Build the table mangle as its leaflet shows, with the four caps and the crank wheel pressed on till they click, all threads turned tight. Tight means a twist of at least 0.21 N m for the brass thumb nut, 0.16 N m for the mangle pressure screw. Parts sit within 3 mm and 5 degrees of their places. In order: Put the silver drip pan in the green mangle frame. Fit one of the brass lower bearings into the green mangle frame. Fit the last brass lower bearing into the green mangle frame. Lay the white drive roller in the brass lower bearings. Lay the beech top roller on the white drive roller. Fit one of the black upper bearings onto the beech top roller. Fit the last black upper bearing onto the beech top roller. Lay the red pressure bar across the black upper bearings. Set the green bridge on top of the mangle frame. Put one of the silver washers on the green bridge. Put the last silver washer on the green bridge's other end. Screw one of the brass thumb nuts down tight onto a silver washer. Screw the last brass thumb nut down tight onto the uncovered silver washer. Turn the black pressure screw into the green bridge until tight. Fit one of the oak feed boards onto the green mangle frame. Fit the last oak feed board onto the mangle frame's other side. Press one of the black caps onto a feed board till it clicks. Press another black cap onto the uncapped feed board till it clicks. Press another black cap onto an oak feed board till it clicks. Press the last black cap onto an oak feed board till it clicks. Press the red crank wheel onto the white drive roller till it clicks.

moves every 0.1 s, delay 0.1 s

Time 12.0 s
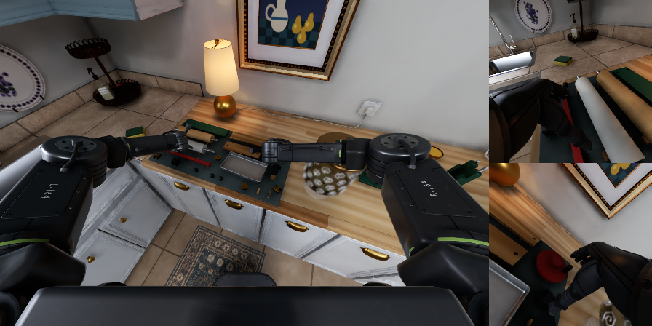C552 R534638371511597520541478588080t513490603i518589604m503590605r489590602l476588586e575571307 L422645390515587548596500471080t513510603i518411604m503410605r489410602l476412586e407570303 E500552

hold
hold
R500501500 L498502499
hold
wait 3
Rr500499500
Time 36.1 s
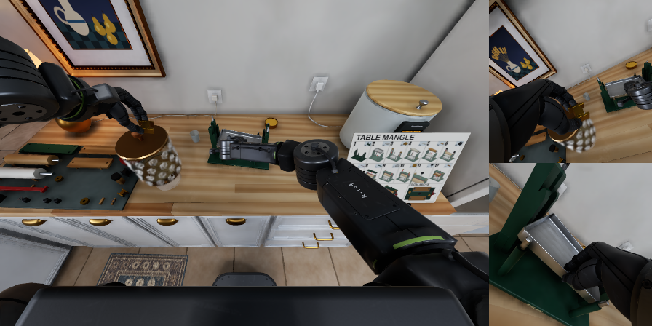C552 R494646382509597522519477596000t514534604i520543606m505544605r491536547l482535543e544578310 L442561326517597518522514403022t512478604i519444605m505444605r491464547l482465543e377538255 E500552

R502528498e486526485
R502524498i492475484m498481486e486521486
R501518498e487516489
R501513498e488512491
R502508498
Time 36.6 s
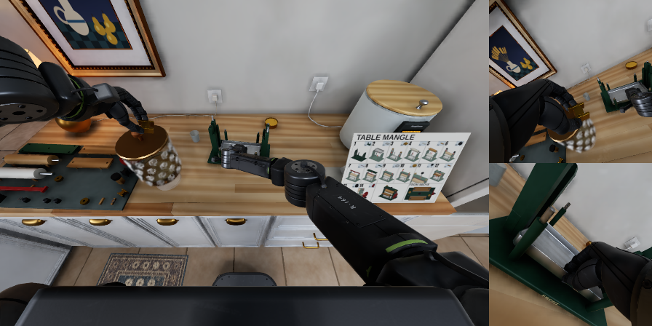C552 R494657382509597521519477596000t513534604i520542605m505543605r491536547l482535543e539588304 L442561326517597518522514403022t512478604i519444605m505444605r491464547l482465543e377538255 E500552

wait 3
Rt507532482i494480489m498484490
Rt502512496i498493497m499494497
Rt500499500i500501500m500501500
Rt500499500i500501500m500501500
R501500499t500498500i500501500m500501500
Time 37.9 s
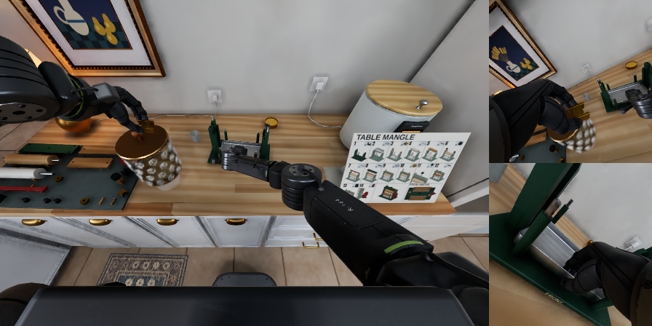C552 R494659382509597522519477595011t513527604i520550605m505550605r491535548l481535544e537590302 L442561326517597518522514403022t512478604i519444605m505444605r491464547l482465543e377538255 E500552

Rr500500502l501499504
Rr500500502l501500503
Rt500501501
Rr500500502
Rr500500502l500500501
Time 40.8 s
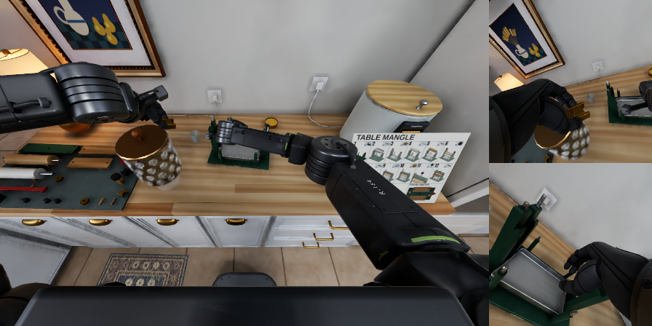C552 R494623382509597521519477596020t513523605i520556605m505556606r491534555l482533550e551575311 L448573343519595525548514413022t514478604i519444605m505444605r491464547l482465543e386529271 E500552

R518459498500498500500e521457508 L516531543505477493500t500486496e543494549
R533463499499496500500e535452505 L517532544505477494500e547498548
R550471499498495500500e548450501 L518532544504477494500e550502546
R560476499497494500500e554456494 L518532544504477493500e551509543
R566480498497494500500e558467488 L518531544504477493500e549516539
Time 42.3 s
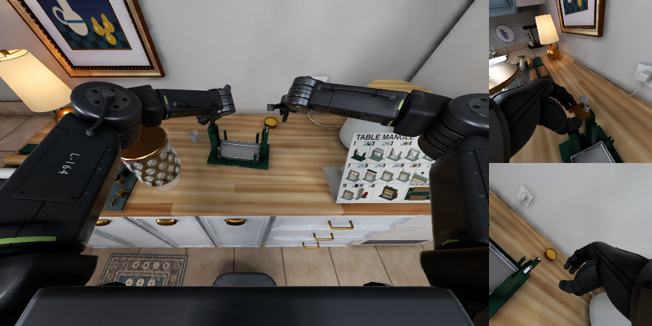C552 R538596382506598518503482598020t513523605i520556605m505556606r491534555l482533550e594547303 L464610395507586551599500486022t513478604i519444605m505443605r491464547l482465543e441549312 E500552

hold
L499499499501500500500
hold
hold
hold
L499498498
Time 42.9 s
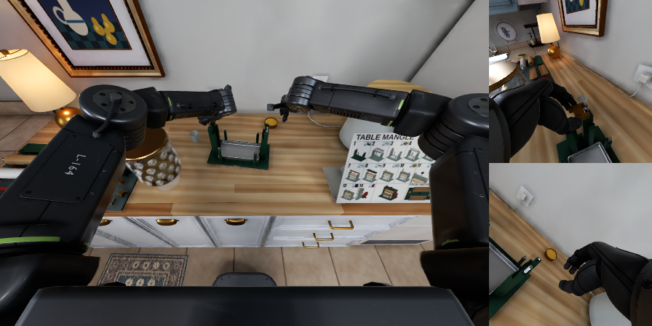C552 R538596382506598517503482598020t513523605i520556605m505556606r491534555l482533550e594547303 L464611396507585552599500487022t513478604i519444605m505443605r491464547l482465543e442550313 E500552

R498499499 L497497498
hold
R498500499
hold
L499499498
R499499498
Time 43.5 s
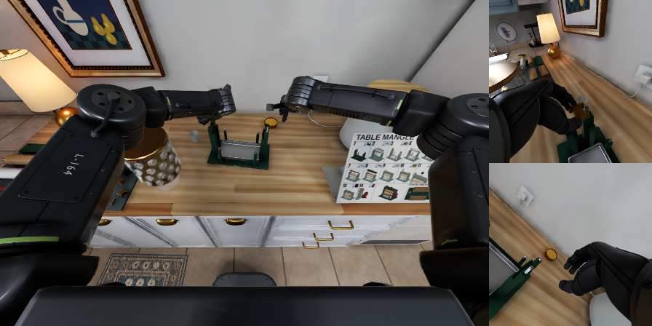C552 R538597382506598517503482598020t513523605i520556605m505556606r491534555l482533550e594547303 L464610396507585552599500487022t513478604i519444605m505443605r491464547l482465543e441549313 E500552

hold
L499500498
L498507497
L497514496
L497518496500500499500
L498518496
L499517497501500499500
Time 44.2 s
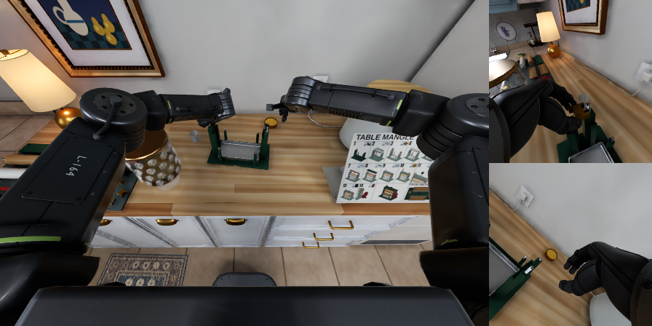C552 R538597382506598517503482598020t513523605i520556605m505556606r491534555l482533550e594547303 L463614396507585552599500487022t513478604i519444605m505443605r491464547l482465543e441551313 E500552

L499515497503500500500e506508501
L499513497506500499500e502507500
L499509497510500499500
L499507496513500498500
L499508496513500498500e491516498
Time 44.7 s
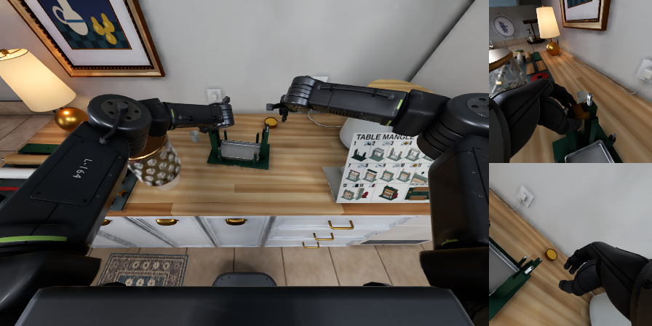C552 R538596382506598517503482598020t513523605i520556605m505556606r491534555l482533550e594547303 L463620395508582557599499487022t513478604i519444605m505443605r491464547l482465543e441554313 E500552

L500515496511500498500e492526497
L499524497508500498500e497533497
L499533498505500499500e504538496
L500538498e508539494
L500540498e512541493
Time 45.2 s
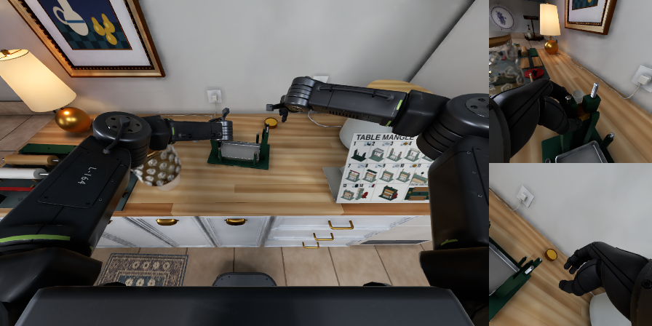C552 R538597382506598517503482598020t513523605i520556605m505556606r491534555l482533550e594547303 L463628395510573568599499487022t513478604i519443605m505444605r491464547l482465543e438564312 E500552

L499541498e514542491
L499538498e514539489
L499533498e515534490
L499525497e513525491
L499517497e511518494
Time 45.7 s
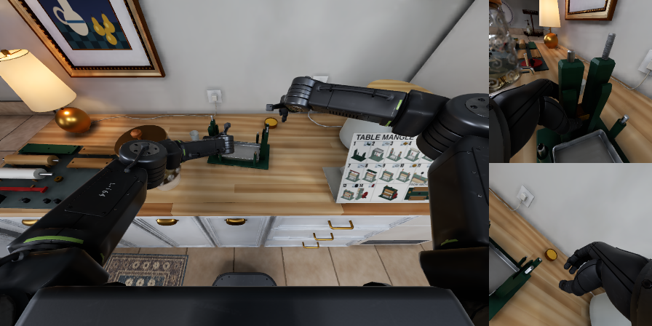C552 R538597382506598517503482598020t513523605i520556605m505556606r491534555l482533550e594547303 L463644396509572569599499487022t513478604i519443605m505443605r491464547l482465543e443579308 E500552

L499509498
hold
Lt499486497
hold
hold
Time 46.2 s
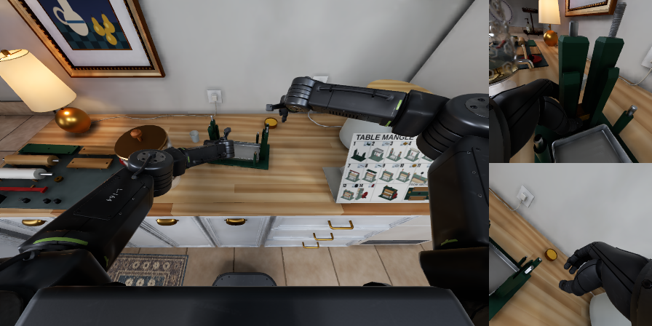C552 R538597382506598517503482598020t513523605i520556605m505556606r491534555l482533550e594547303 L463649395509572569599499487022t513478604i519443605m505443604r491464547l482465543e445584307 E500552

R499498498 Lm500505499
R494494494499500500500 Lt500493498i500504499m500503499
R488489488498500501500 Lt500501500i500499500m500501500
R480482481496499501500 Lm500499500
R475477476495499502500 L499499498t500502500i500498500m500498500
R472474472494499502500e490482503 Lt500502500i500498500m500498500
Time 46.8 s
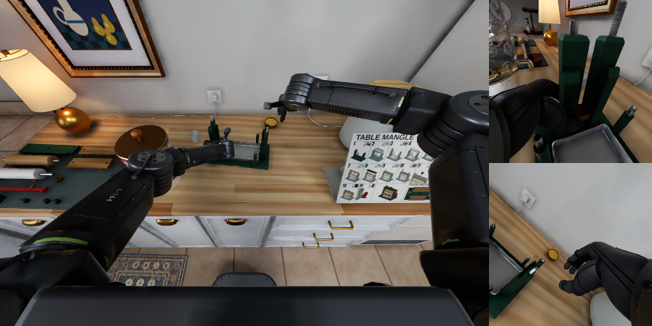C552 R535594379505599516503484599020t513523605i520556605m505556606r491534555l482533550e593545303 L463649395509572569599499487025t513480605i520442605m505443605r491464547l482465543e445584307 E500552

R471472470494499502500e487472502 Lt500503500i500497500m500497500
R470472469493499502500e485463500 Lt500504500i500497500r500500501
R470472469493499502500e482460499 Lt500503500m500498500l500501503
R472474472493499502500e481457496 Lm500498500r500502505
R475476475494499502500e480461495 Li500499500r500501503l500502505
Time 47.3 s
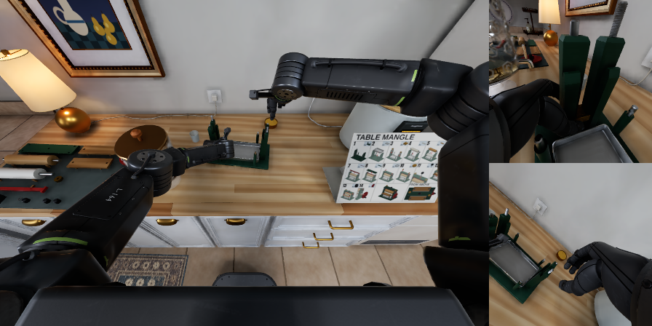C552 R523583367502600507502493600020t513523605i520556605m505556606r491534555l482533550e589533304 L463649395510572569599499487032t513484605i520439605m505439605r491464548l482465544e445584307 E500552

R480481480495499501500e483468495 Lr500503504
R486485484e487478496 L500498498r500502503l501501503e501504498
R492491490498500500500e492488498 L499491496e494502499
Re495495500 L499483495r500500502l501500501
L499471495l500500501
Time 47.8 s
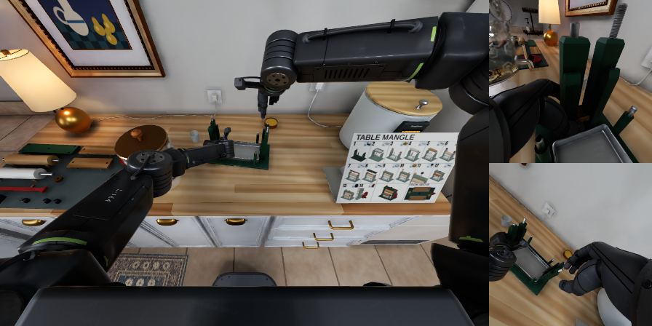C552 R515575359500600501501499600020t513523605i520556605m505556606r491534555l482533550e583521301 L463648395510572569599499487034t513484605i520438605m505438605r492467553l482467549e444584306 E500552

L499462497t500499500
L500456498r500499501
L500454499
L500453499r500499501e487475506
L500453499e490466508
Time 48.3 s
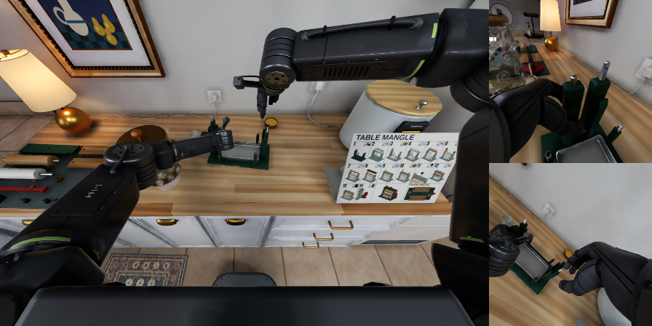C552 R515575358500600500501500600020t513523605i520556605m505556606r491534555l482533550e583520301 L463634394510572569599499487033t513484605i520438605m505437605r492467555l482467550e435578308 E500552

L500453498e493456509
L499454497500502501500e494451508
L496459490498507503500e484453502
L493467483497513506500e476460497
L491477477496517508500
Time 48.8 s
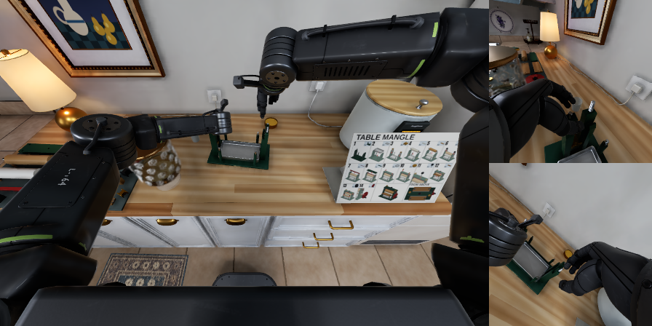C552 R515575358500600500501500600020t513523605i520556605m505556606r491534555l482533550e583520301 L463614393511572569599500484033t513484605i520438605m505437605r492466555l482467550e430560310 E500552

L490484474496520509500
L490489473496521509500
L490490473496522509500
L491490473495522509500
L491491473495522510500
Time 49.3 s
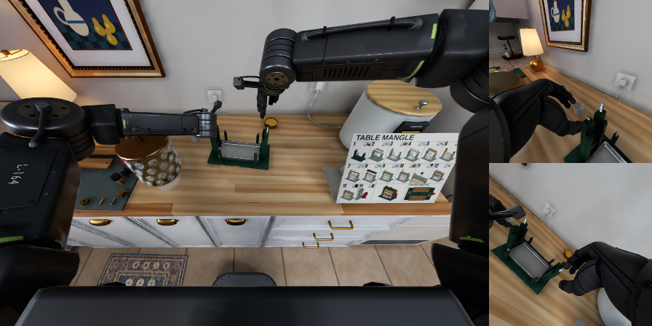C552 R515575359500600500501500600020t513523605i520556605m505556606r491534555l482533550e583520301 L460607383519577561590511458033t513484605i520438605m505437605r492466555l482467550e416550305 E500552

L491491473495522510500
L491490473496522509500
L492490473496521509500
L492490473496521509500
L492490474496522509500
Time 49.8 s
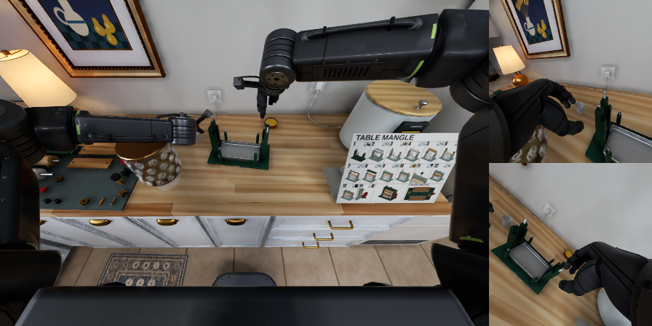C552 R515575359500600500501500600020t513523605i520556605m505556606r491534555l482533550e583520301 L456604372525584548570518431033t513484605i520438605m505437605r492466555l482467550e402545296 E500552

L492490474496522509500
L492490473496522509500
L493490473496521509500
L493490473496521509500
L493490474496522509500
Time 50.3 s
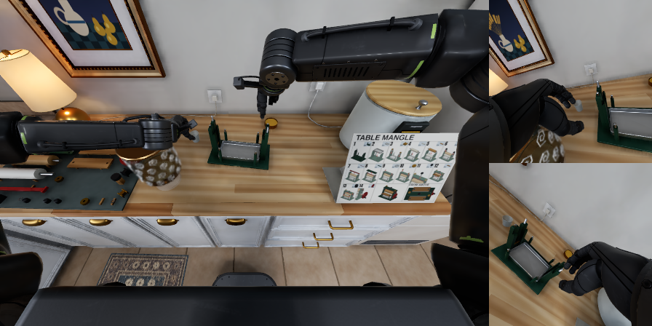C552 R515575359500600500501500600020t513523605i520556605m505556606r491534555l482533550e583520302 L453600361527590535543521412033t513484605i520438605m505437605r492466555l482467550e391541285 E500552

L492490474495522510500e480498471
L493490474496522510500e482502472
L493490474496521510500e483505473
L493489474496521509500
L493490473495521509500
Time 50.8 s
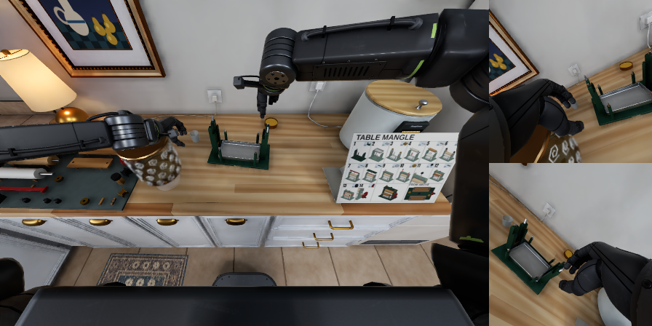C552 R515575359500600500501500600020t513523605i520556605m505556606r491534555l482533550e583520302 L449596350522595521510520402033t513484605i520438605m505437605r492466555l482467550e383541273 E500552

L493490473495522509500
L493490473495522510500e490505478
L494490474496522509500
L494490474496522509500
L494490473496522509500
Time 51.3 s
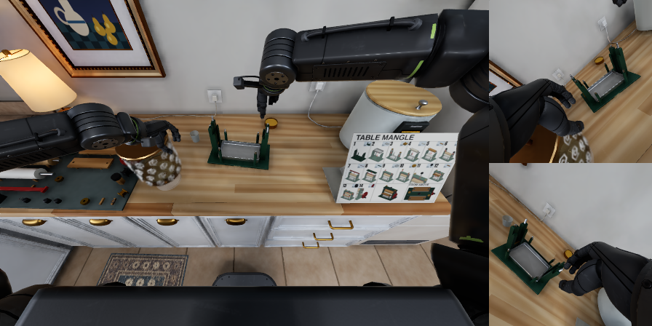C552 R515575359500600500501500600020t513523605i520556605m505556606r491534555l482533550e583520302 L446592339514599509477512403033t513484605i520438605m505437605r492466555l482467550e378543262 E500552

L494490473496521509500
L495491475496520509500
L496492479496516508500
L497494484497513506500
L498496490
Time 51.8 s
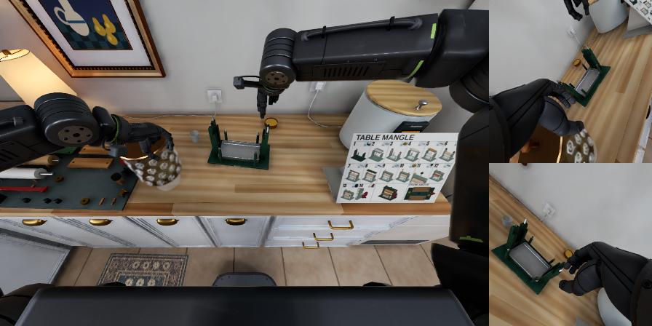C552 R515575359500600500501500600020t513523605i520556605m505556606r491534555l482533550e583520302 L443589328503600502449503414033t513484605i520438605m505437605r492466555l482467550e376545255 E500552

hold
L501499497499501501500
hold
hold
hold
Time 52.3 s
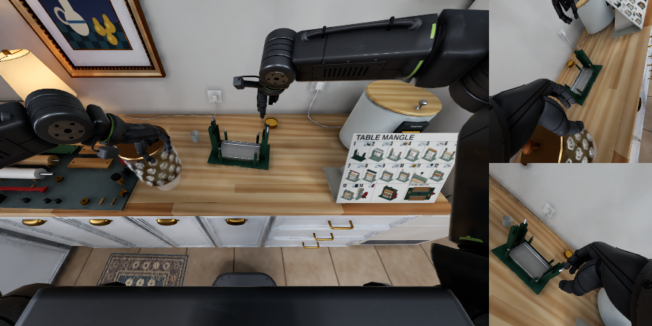C552 R515575359500600500501500600020t513523605i520556605m505556606r491534555l482533550e583520302 L442588326500600500443500418033t513484605i520438605m505437605r492466555l482467550e376545254 E500552

hold
L501500499
R502499499 L502500499
hold
hold
L502499499
R502500498
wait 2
Rt500499500i500502501
Rt499492501i500510502m500505501r500500503l500499501
Rt499480501i499521502m499516502r500501522l501497511
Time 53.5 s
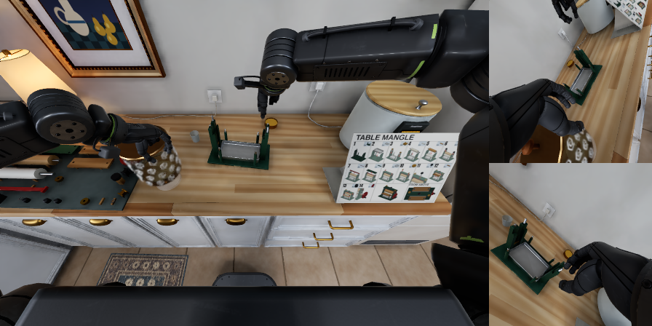C552 R515575359500600501501499600020t513523605i520556605m505556606r491534555l482533550e583520302 L443588326500600500443500418033t513484605i520438605m505437605r492466555l482467550e376544255 E500552

Rt500471499i498528499m499525501r498522543l499508532
Rt501474498i497521498m498527499r497549543l495535539
R501499499t501483497i498513497m499519498r497551525l493553525
Rr500531506
Rr501515498l499525495
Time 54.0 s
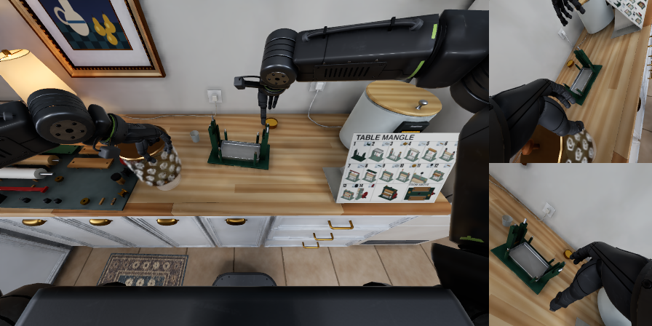C552 R515575359500600500501500600080t513492604i518587605m504586606r489574604l478561592e583520302 L443588326500600500443500418033t513484605i520438605m505437605r492466555l482467550e376544255 E500552

Rr501508498l500511496
B500501500
B500504501
Rr500501500 B501508502
B501513502
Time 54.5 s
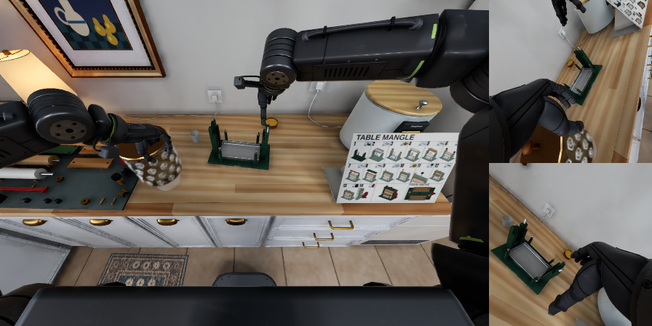C552 R515575359500600500501500600080t513489603i518589604m504589606r489590602l476586587e583520302 L442588326500600500443500418033t513484605i520438605m505437605r492466555l482467550e375544255 E500552

B502517503
B502521504
B502525505
B502529506
B503533506
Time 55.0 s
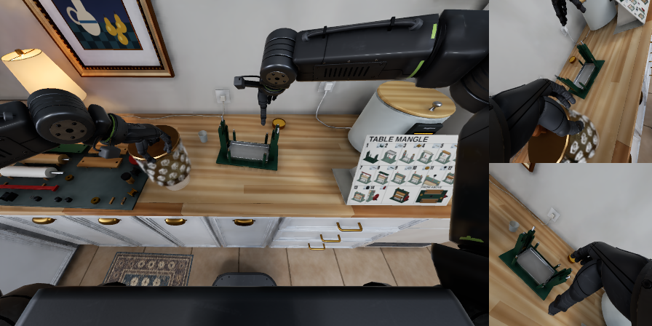C552 R515575359500600500501500600080t513489603i518589604m504589606r489590602l476586587e583520302 L442588326500600500443500418033t513484605i520438605m505437605r492466555l482467550e375544254 E500552

B503537507
B503540508
B504543509
B504547509
B504550509
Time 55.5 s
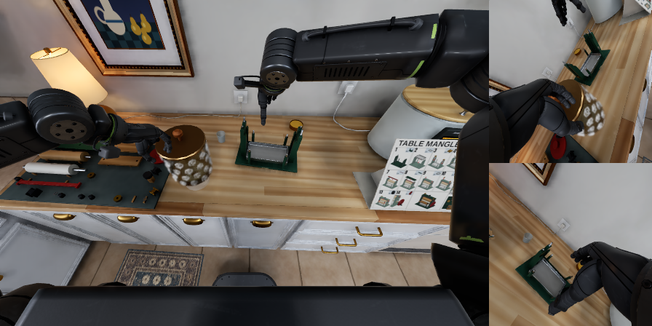C552 R515575359500600501501499600080t513489603i518589604m504589606r489590602l476587586e583520302 L442588326500600500443500418033t513484605i520438605m505437605r492466555l482467550e375544255 E500552

B505552510
B505555511
B505557511
B505559511
B505561512
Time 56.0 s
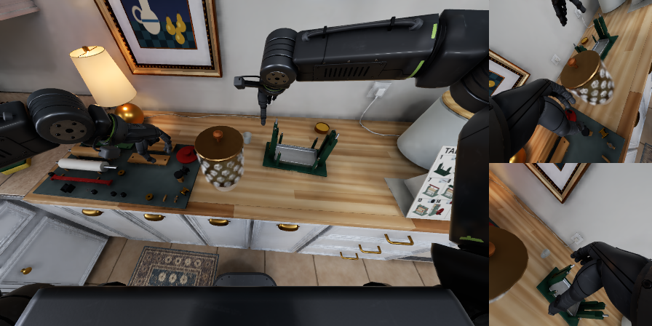C552 R515575359500600500501500600080t513489603i518589604m504589606r489590602l476587586e583520302 L442588326500600500443500418033t513484605i520438605m505437605r492466555l482467550e375544254 E500552

B505563512
B505564513
B505566514
R485506509499500499500 B506566511
R479503504 B506566512
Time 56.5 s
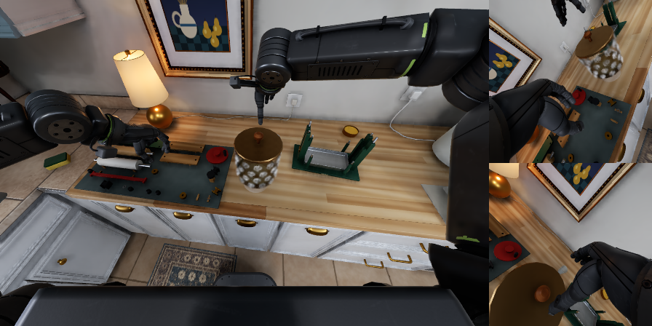C552 R510575360499600501501499600080t513489603i518589604m504589606r489590602l476587586e569521306 L437587327498600500443499418033t513484605i520438605m505437605r492466555l482467550e365547255 E500552

B505566513
B505565513
B505563512
B504562512
B504562512
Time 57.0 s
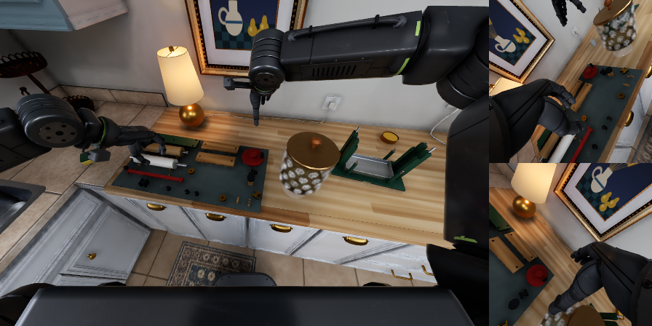C552 R509575358500600501501499600080t513489603i518589604m504589606r489590602l476587586e574520304 L437588326500600500443500418033t513484605i520438605m505437605r492466555l482467550e369548251 E500552

B505561512
B505562515
B505559512
B506556509
B506553508
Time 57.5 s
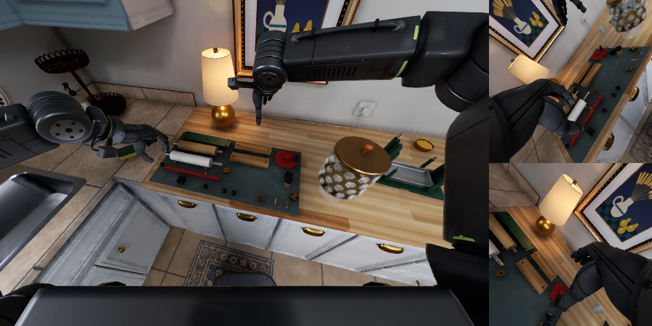C552 R513576361501600501501499600080t513489603i518589604m504589606r489590602l476587586e581523306 L441589328501600500444500417033t513484605i520438605m505437605r492466555l482467550e376547257 E500552

B504549509
B503546509
B503543509
B503540508
B503537507
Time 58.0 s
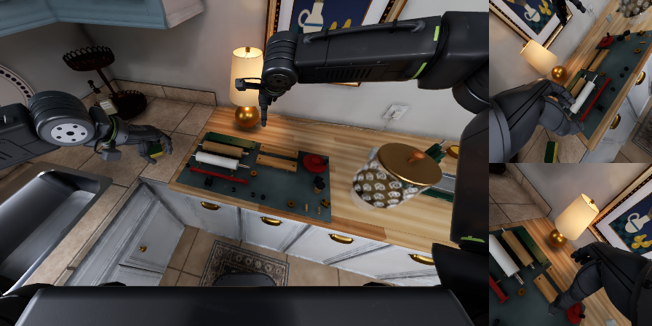C552 R515576359500600501501499600080t513489603i518589604m504589606r489590602l476587586e583522303 L442588326500600500443500418033t513484605i520438605m505437605r492466555l482467550e375546256 E500552

B503534506
B503530506
B502525505
B502521504
L502500497 B501518504
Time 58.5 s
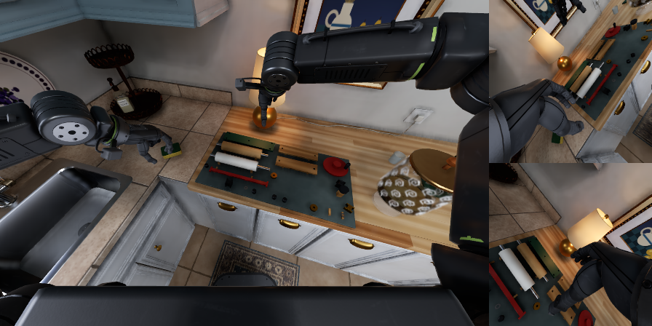C552 R516576359500600500501500600080t513489603i518589604m504589606r489590602l476587586e585522301 L443589326500600499443500418033t513484605i520438605m505437605r492466555l482467550e377546254 E500552

B501514503
B501509502
B501505501
hold
hold
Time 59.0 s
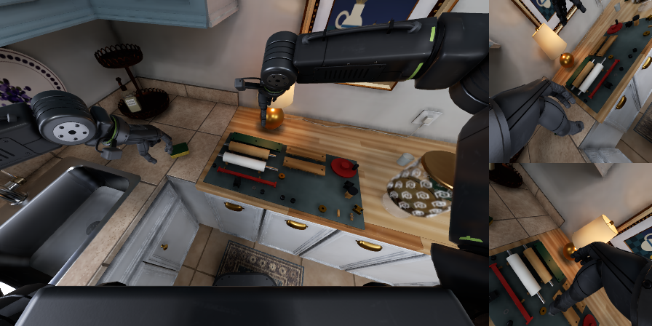C552 R515576359500600500501500600080t513489603i518589604m504589606r489590602l476587586e585522302 L443589326500600500443500418033t513484605i520438605m505437605r492466555l482467550e377546255 E500552

hold
hold
hold
hold
hold
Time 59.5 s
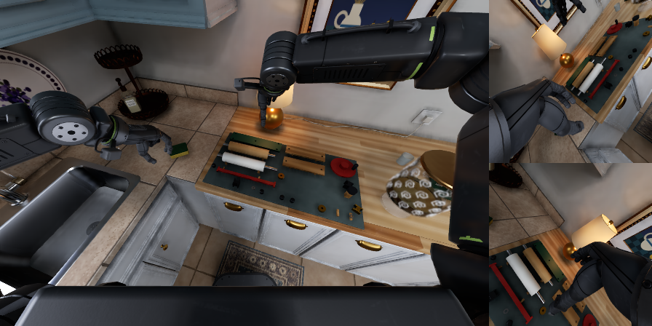C552 R515576359500600500501500600080t513489603i518589604m504589606r489590602l476587586e583522302 L442589326500600500443500418033t513484605i520438605m505437605r492466555l482467550e375546255 E500552

hold
hold
R500512501500501500500t500510501i500495501m500495500r500494500l500495502
R497525505500503500500i500489501m500489500r500488500l500491504
R493541509500505500500i500488501m500489500r500488500l500494503
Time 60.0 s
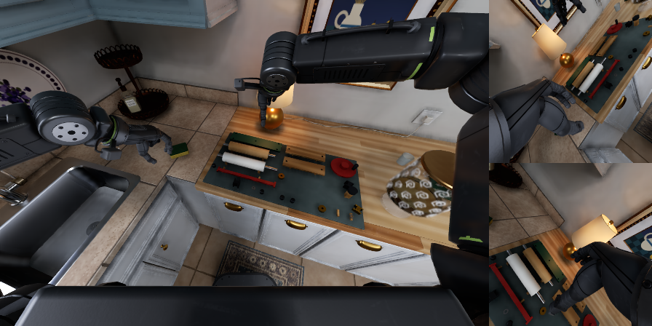C552 R515577359500600500501500600080t513491604i518588605m504588606r489589602l476586587e583523302 L442589326500600500443500418033t513484605i520438605m505437605r492466555l482467550e376546255 E500552

R492551512500506500500t499506500i500496500m500495500r500495500l500496502
R491557513500507500500t500505501i500496500m500496500r500496500e477525517
R491560513501507500500t500507501i500498500m500499500e475528517
R491560513501507500500t501518500i500491501m500496500e473530516
R491560513501507500500t500501500i501500500m500499500e473535515
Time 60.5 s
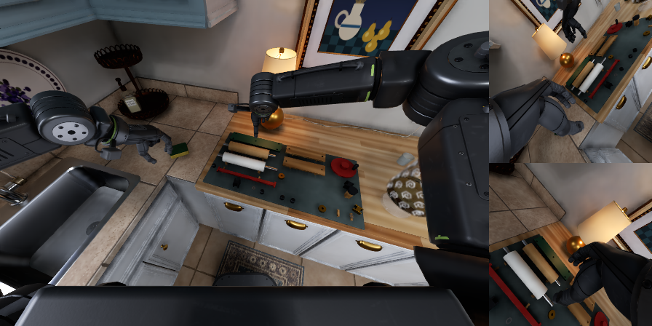C552 R511597364500600500510500600060t513503605i517576606m504577606r490577602l477577591e575532309 L443589326500600500443500418033t513484605i520438605m505437605r492466555l482467550e376546254 E500552

R491561513501507501500t500510499i500494500m500495499e472536513
R491561514501507501500t499491499i500503499m500500499e474544511
R491561514501507500500e475549508
R491560514501507500500
R491558512501507500500t500496500m500500501
